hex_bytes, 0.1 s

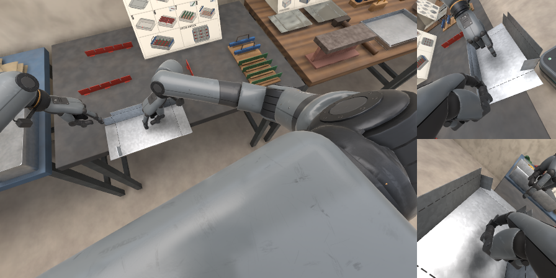R -201 642 388, 7 100 3, -92 8 -38, 0, tips 35 77 94, 29 109 120, 6 40 65, -13 38 60. L -458 569 317, -19 97 -16, -78 -25 -57, 0, tips 35 -77 94, 30 -110 121, 6 -41 64, -13 -37 59. Base. Camera 1459, 0 91 42, 100 0 0

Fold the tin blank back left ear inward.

800800800800800800FFF80080080080080080080080080080080080074279684281080A7ADFFF800800800800800800800800800800800800800800800
